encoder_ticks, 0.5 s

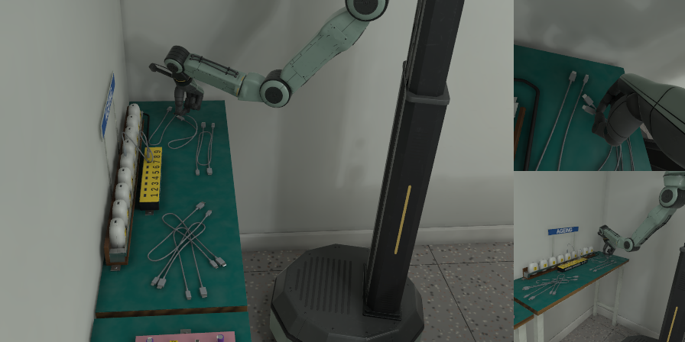R joints 7 31 73 -25 -106 96, 667 -145 38, 12 20 -97, -31 -92 -22, 0, tips 22 47 129, 25 63 131, 8 53 77, -13 51 68. Torso joints 653. Base. Camera 143 1732 1114, 11 -82 -56, -99 -16 4
2127,2403,2883,1763,847,3144,0,22,47,129,25,63,131,8,53,77,-13,51,68,653,0,0,2048

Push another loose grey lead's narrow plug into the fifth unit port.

2148,2379,2944,1892,895,2789,0,23,53,126,26,58,129,8,53,77,-13,51,69,653,0,0,2048
